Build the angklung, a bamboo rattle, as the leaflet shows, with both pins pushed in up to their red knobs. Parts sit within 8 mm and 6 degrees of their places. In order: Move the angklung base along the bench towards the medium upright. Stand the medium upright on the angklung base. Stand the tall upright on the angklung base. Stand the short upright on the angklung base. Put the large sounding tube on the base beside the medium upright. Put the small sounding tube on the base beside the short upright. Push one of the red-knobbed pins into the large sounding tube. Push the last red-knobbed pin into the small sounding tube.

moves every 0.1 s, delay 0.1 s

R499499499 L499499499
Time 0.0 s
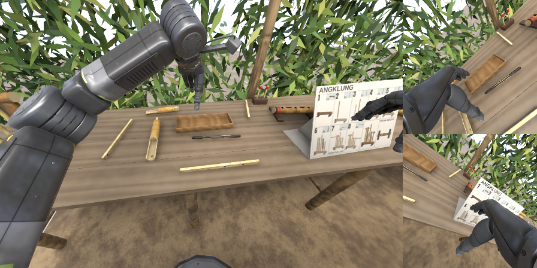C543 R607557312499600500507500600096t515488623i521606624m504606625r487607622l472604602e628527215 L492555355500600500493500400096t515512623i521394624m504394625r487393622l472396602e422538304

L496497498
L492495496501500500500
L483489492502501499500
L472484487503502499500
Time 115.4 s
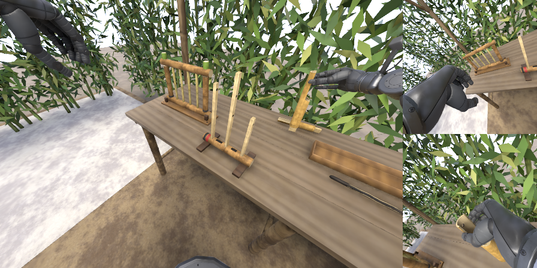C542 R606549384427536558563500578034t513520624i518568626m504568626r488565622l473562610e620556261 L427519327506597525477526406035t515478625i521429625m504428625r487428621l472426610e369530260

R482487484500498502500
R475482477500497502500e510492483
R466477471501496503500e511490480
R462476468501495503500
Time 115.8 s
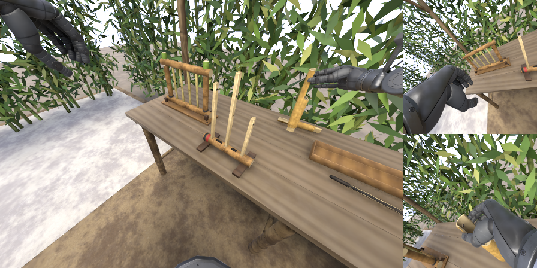C542 R599545378425534557561501579034t513520624i518568626m504568626r488565622l473562610e623554256 L427519327506597525477526406035t515478625i521429625m504428625r487428621l472426610e368530260

R459475467500495503500
R460475467500495503500
R460474467500495504500
R460474466500495504500
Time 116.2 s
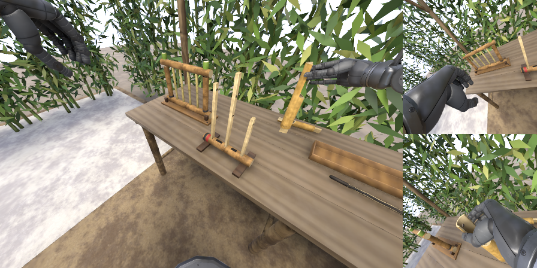C542 R584536366421531552556503583034t513520624i518568626m504568626r488565622l473562610e626552249 L427519327506597525477526406035t515478625i521429625m504428625r487428621l472426610e369531261

R459475466500495503500
R459476467500495502500
R458476467498496501500
R457477468495497499500e496483507
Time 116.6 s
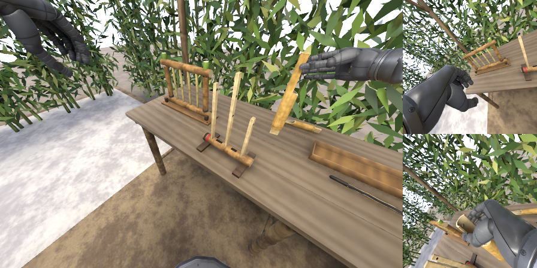C542 R567526352416527547550505586034t513520624i518568626m504568626r488565622l473562610e627549246 L427519327506597525477526406035t515478625i521429625m504428625r487428621l472426610e369530261

R454478468491498496500t503543483i502473490
R453480470489500494500
R452483475491501494500
R451486481494503495500i501475490
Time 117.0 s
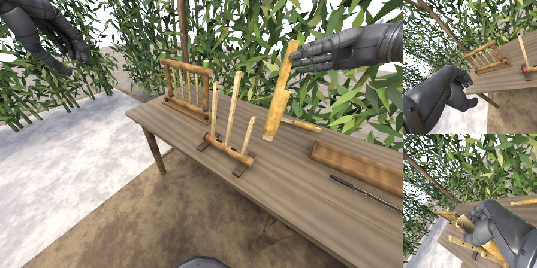C542 R549517339417536542549513586034t513520624i520568626m504568626r488565622l473562610e624541251 L427518327506597525477526406035t515478625i521429625m504428625r487428621l472426610e369530261

R449489491500505497500
R448492502506507499500t504543483i499478491e471477533
R446496510510509500500i496481493m500482492r500494498e466480536
R446498513513510501500t509542484i496482494m500480492r500497499e461482537
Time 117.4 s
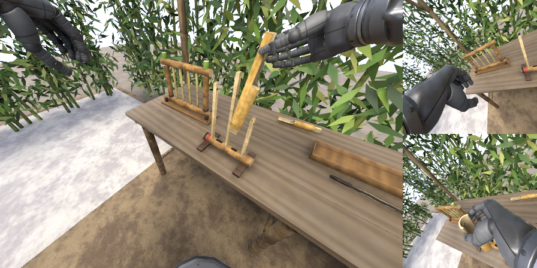C542 R529513335422540547556511582032t510521624i525564625m504570626r488561621l473562610e615531264 L427519327506597525477526406035t515478625i521429625m504428625r487428621l472426610e369530261

R449498513513509502500e458485535
R456498511512508502500i498479492m502481493r500498500
R470498507509506501500
R483499504506504501500
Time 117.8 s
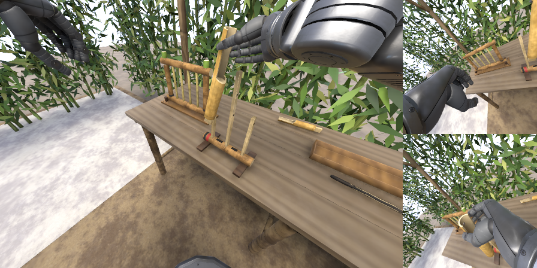C542 R508512341428530563566499575032t513521624i523566626m502569626r488558620l473562610e599525277 L427518327506597525477526406035t515478625i521429625m504428625r487428621l472426610e369530260

R494499501t507541484r500498500
R499499500
hold
Rt507542484r500501501
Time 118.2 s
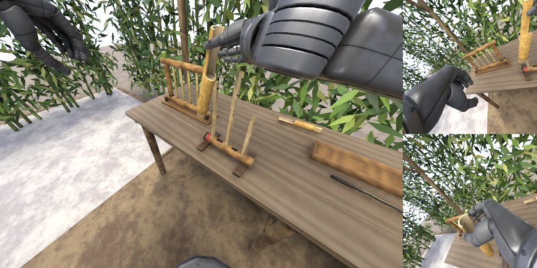C542 R503512343430526567568495573032t513521624i524566625m503569625r488556620l473562610e594524281 L427518327506597525477526406035t515478625i521429625m504428625r487428621l472426610e369530260

hold
Ri496478492r500502501
hold
R503499498
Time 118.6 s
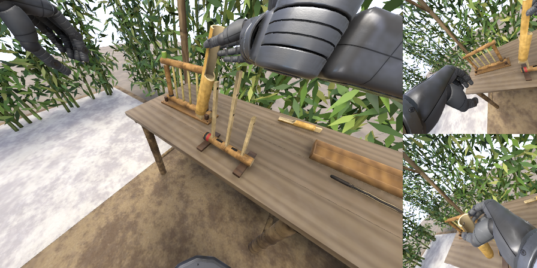C542 R503512343430526567568495573032t515521624i523566625m503569625r488557621l473562610e594524281 L427518327506597525477526406035t515478625i521429625m504428625r487428621l472426610e369530260

Ri499476491r500501500
hold
hold
R501499498500499499500i496477491r500498499
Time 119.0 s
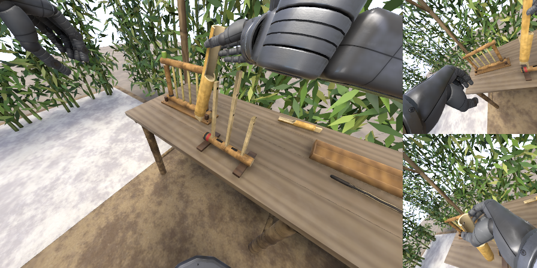C542 R504512343430526567568495573032t516521624i524566626m503569625r488558621l473562610e594524281 L427518327506597525477526406035t515478625i521429625m504428625r487428621l472426610e369530260

R502500498499498497500
R503500497497497495500
R503500497495495492500
R502500497494494491500
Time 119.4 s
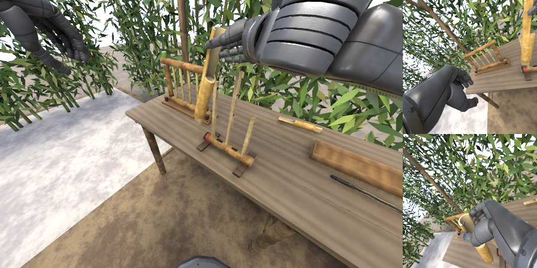C542 R504513342430530565566494575032t516521624i520567626m503568625r488557620l473562610e595524280 L427518327506597525477526406035t515478625i521429625m504428625r487428621l472426610e369530260

R502501497494495491500
R502500497496496493500
R502499498497497495500
Re502496497
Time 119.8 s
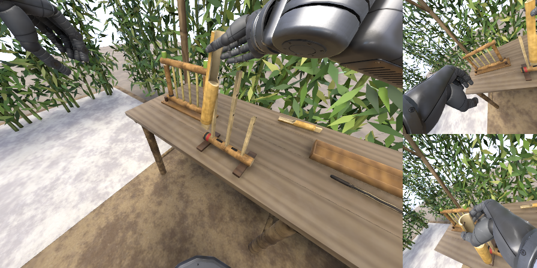C542 R504514341430543557560492580032t516521624i520567626m503568625r488556620l473562610e596522279 L427518327506597525477526406035t515478625i521429625m504428625r487428621l472426610e369530260

Rt503541484i500476491
R501499498
hold
hold
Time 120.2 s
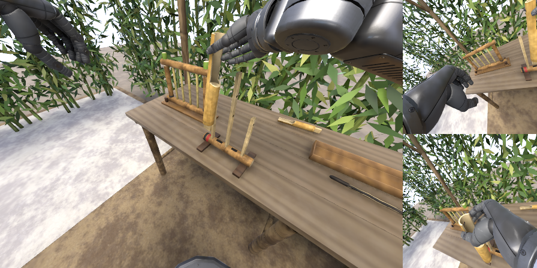C542 R504515342430546555559492581032t516521624i522566626m503568625r488556620l473562610e596522278 L427519327506597525477526406035t515478625i521429625m504428625r487428621l472426610e369530261

hold
R503499500500500499500t502541484
R505500503
R510500508500500498500
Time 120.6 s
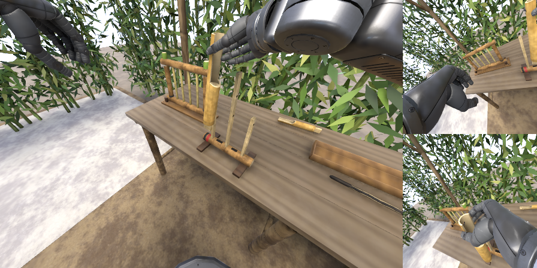C542 R505515342431546555559492581032t516521624i522566626m503568625r488556620l473562610e596522278 L427519327506597525477526406035t515478625i521429625m504428625r487428621l472426610e369530260

R514502513500500497500
R517502517
R519503519501500498500
R520505519501500499500
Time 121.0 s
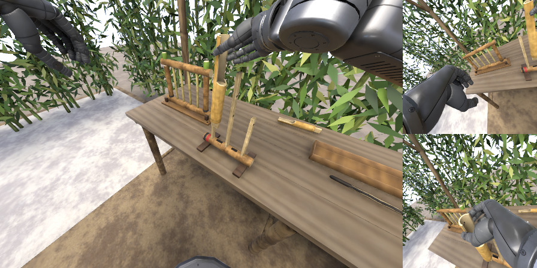C542 R509516347432549555558490581032t516521624i522566626m503568625r488556620l473562610e598524278 L427519327506597525477526406035t515478625i521429625m504428625r487428621l472426610e369530261

R517509516
R512514510e507509498
R507519505e507509498
R503525501
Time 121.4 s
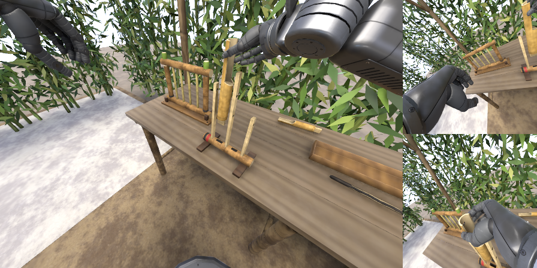C542 R516520354432549555558489581032t516521624i522566626m503568625r488556620l473562610e601528277 L427519327506597525477526406035t515478625i521429625m504428625r487428621l472426610e369530260

R502528500
R501531499
R501532499
R500529498e504512500
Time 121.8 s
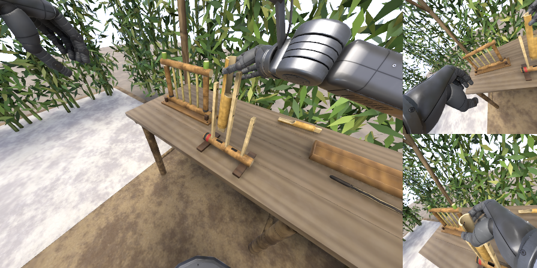C542 R516531355432549555558489581032t516521624i522566626m503568625r488556620l473562610e604534277 L427519327506597525477526406035t515478625i521429625m504428625r487428621l472426610e369530260

R500522498e503510500
R501514498e502507500
R501508499
hold
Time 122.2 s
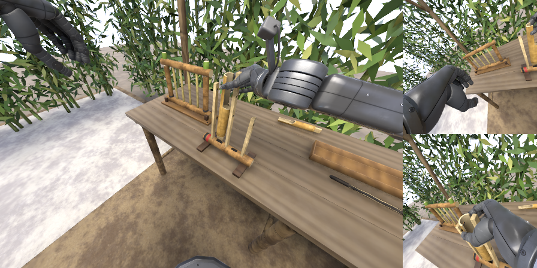C542 R516542355432548555558489581032t516521624i522566626m503568625r488556620l473562610e605539277 L427519327506597525477526406035t515478625i521429625m504428625r487428621l472426610e369530260

hold
hold
R500499499499500500500
R500501499t502541484m502481492
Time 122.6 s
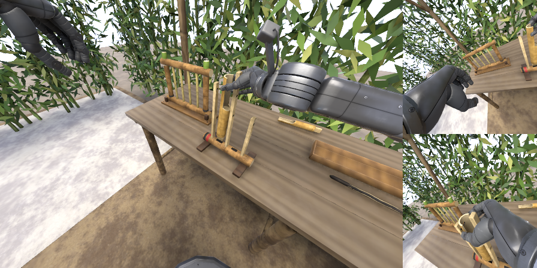C542 R516542355432549555558489581032t516521624i522566626m503568625r488556620l473562610e605539277 L427519327506597525477526406035t515478625i521429625m504428625r487428621l472426610e369530260

R501503499499500500500
R501505499499500501500
R501506499499500501500
R500506499
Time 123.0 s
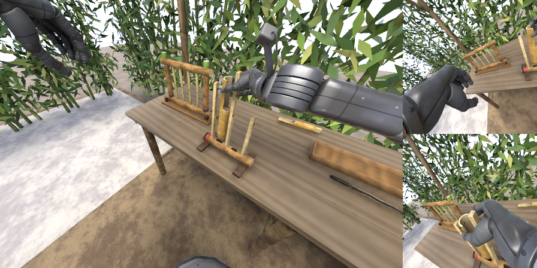C542 R516544355432549554558491581032t514521624i523566626m505569625r488556620l473562610e605540277 L427519327506597525477526406035t515478625i521429625m504428625r487428621l472426610e369530260

R500505499
R500504499
Rt506541484
R501499499
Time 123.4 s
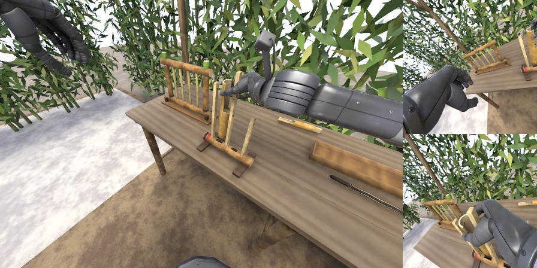C542 R516546355432549554558491581032t512521624i523566625m505569626r488556620l473562610e605541278 L427519327506597525477526406035t515478625i521429625m504428625r487428621l472426610e369530260

hold
Rt507541484
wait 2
R501497499
R501495498t508541484
R501492498
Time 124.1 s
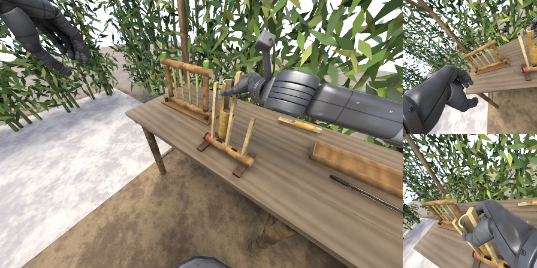C542 R516546355432549554558491581032t513521624i523566625m505569626r488556620l473562610e605541278 L427519327506597525477526406035t515478625i521429625m504428625r487428621l472426610e369530260

R500490499
R500490499
R501491499
R501493499
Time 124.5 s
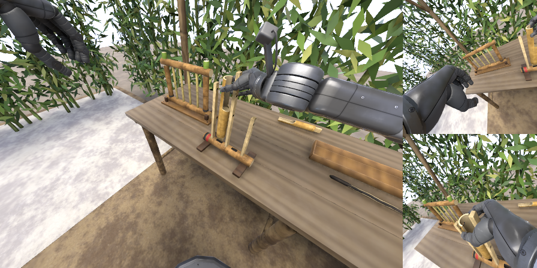C542 R516543355432549554558491581032t516521624i523566626m505568625r488556620l473562610e605540278 L427519327506597525477526406035t515478625i521429625m504428625r487428621l472426610e369530260

R501495499
hold
hold
hold
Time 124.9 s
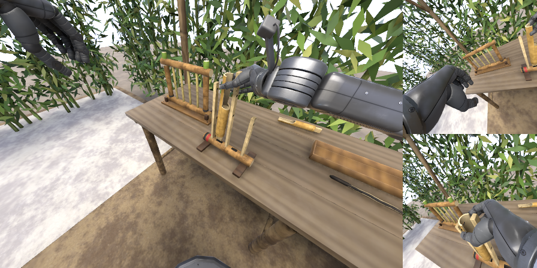C542 R516542355432549554558491581032t517520624i523566626m505568625r488556620l473562610e605539278 L427519327506597525477526406035t515478625i521429625m504428625r487428621l472426610e369530260

R501500498
hold
R502501498
R502502498
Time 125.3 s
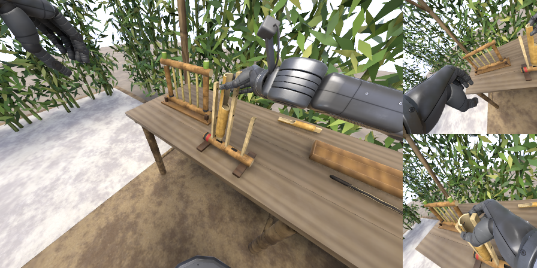C542 R516542355432549554558492581032t517520624i523566626m505568625r488556620l473562610e605539278 L427519327506597525477526406035t515478625i521429625m504428625r487428621l472426610e369530260

R502502498e502499498
R502501498
hold
hold
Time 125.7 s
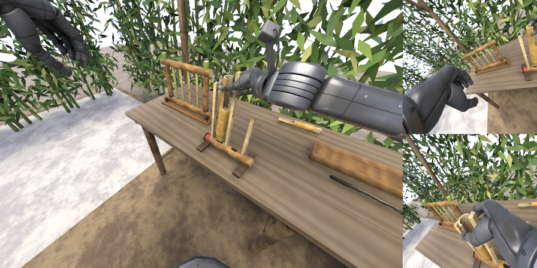C542 R516543355432549554558492581032t517520624i523566626m505568625r488556620l473562610e605539277 L427519327506597525477526406035t515478625i521429625m504428625r487428621l472426610e369530260

hold
R501499499
R501500499
R501502498
R501504498
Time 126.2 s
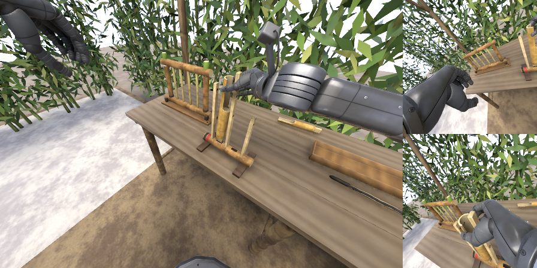C542 R517544355432549554558492581032t517520624i523566626m505568625r488556620l473562610e605539277 L427519327506597525477526406035t515478625i521429625m504428625r487428621l472426610e369530260

R501505499
R501504499
R501503499
Rt503542483i497476490m500482492
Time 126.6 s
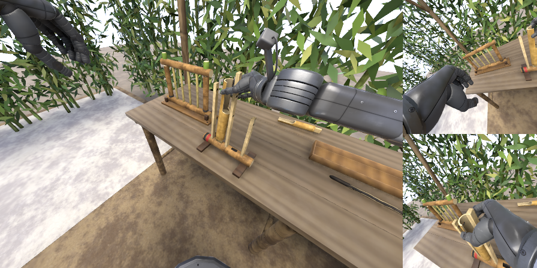C542 R517546355432549554558492581032t517520624i523566626m505568625r488556620l473562610e606541277 L427519327506597525477526406035t515478625i521429625m504428625r487428621l472426610e369530260

R500500499
hold
hold
R501499498
hold
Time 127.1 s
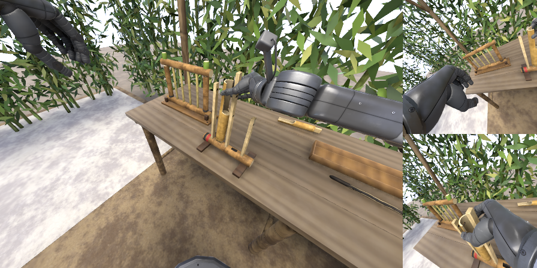C542 R516546355432549554558491581032t516520624i519566625m503568625r488556620l473562610e606541277 L427519327506597525477526406035t515478625i521429625m504428625r487428621l472426610e369530260

R501499499
R501500499
R500503499
R500505499499499500500t503542484i501477491
R500507500
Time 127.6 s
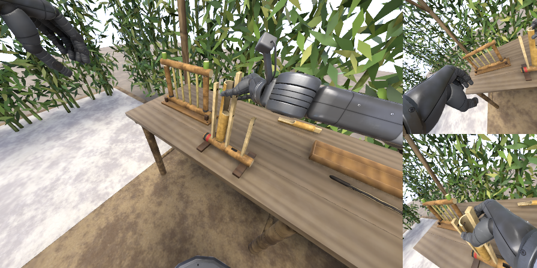C542 R516547355432549554558491581032t516520624i519566625m503568625r488556620l473562610e606542277 L427519327506597525477526406035t515478625i521429625m504428625r487428621l472426610e369530260

R500507500
R500506499500499500500
R500504499
Rt501523495i499488497m501491497
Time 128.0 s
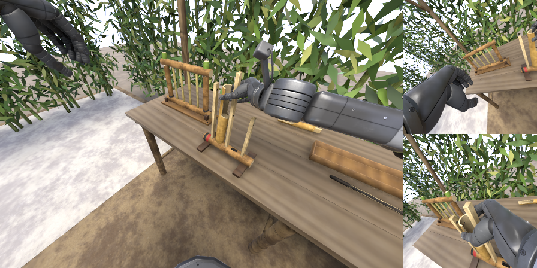C542 R516550355431550553557492582032t516520624i521566625m504568625r488556620l473562610e606543277 L427519327506597525477526406035t515478625i521429625m504428625r487428621l472426610e369530260

R501501499t499500500i499500500m500499500
Rt500499500i500501500m500501500r500501500l500501500
Rt500499500i500502500m500502500r500502500l500502500
Rt500499500i500502500m500502500r500503500l500503500
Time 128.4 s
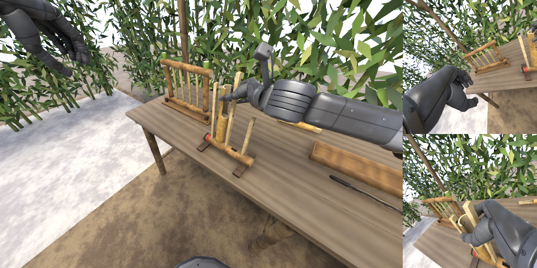C542 R516551355431550553557492582036t516518625i521567626m504569625r488557620l473563610e606544277 L427519327506597525477526406035t515478625i521429625m504428625r487428621l472426610e369530261

R501499499t500498500i500502500m500502500r500504500l500504500
Rt499495499i500507500m500508500r500514501l500512500
Rt499492499i500512500m500513500r500520501l499518500
Rt499490500i500515500m500515500r500523501l500518500
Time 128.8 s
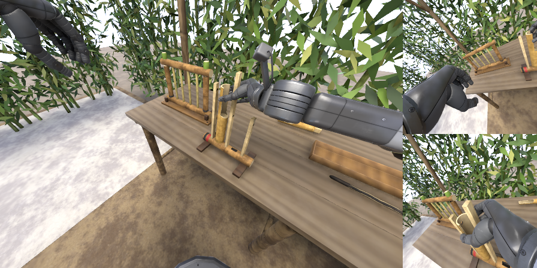C542 R516551355431550553557492582046t516514624i521573626m504576625r488567621l473573610e606544277 L427519327506597525477526406035t515478625i521429625m504428625r487428621l472426610e369530260

Rt499494500m500509500
Rm500503500l501505499
Rl500502499
hold
